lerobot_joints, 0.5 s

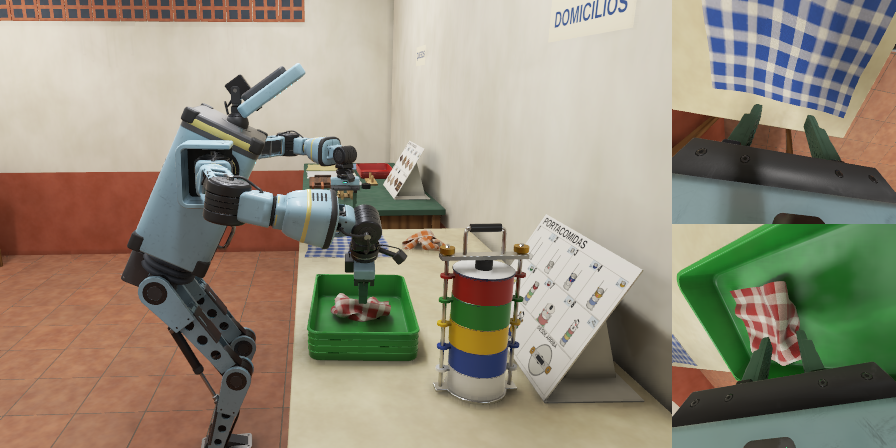R joints 115 83 -99 86 113 -77 5, 443 -517 86, 4 37 -93, -11 -92 -38, 35. L joints 117 57 -94 107 89 -86 -44, 488 295 114, 1 0 -100, -100 7 -1, 60. Torso joints 411. Base. Camera 264 -1730 580, 9 96 -25, 100 -9 0
{"right_j1.pos": 114.6, "right_j2.pos": 83.0, "right_j3.pos": -99.2, "right_j4.pos": 85.6, "right_j5.pos": 113.1, "right_j6.pos": -77.0, "right_j7.pos": 4.9, "right_grip.pos": 32, "left_j1.pos": 116.5, "left_j2.pos": 56.8, "left_j3.pos": -94.0, "left_j4.pos": 107.5, "left_j5.pos": 89.0, "left_j6.pos": -86.1, "left_j7.pos": -43.6, "left_grip.pos": 54, "t1.pos": 410.8, "forward.pos": 0.0, "left.pos": 0.0, "turn_left.pos": 0.0}

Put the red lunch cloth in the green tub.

{"right_j1.pos": 125.7, "right_j2.pos": 80.4, "right_j3.pos": -102.3, "right_j4.pos": 97.8, "right_j5.pos": 98.9, "right_j6.pos": -84.5, "right_j7.pos": 15.3, "right_grip.pos": 32, "left_j1.pos": 116.6, "left_j2.pos": 56.8, "left_j3.pos": -94.0, "left_j4.pos": 107.5, "left_j5.pos": 89.0, "left_j6.pos": -86.1, "left_j7.pos": -43.6, "left_grip.pos": 54, "t1.pos": 410.7, "forward.pos": -0.1, "left.pos": 0.1, "turn_left.pos": 0.0}
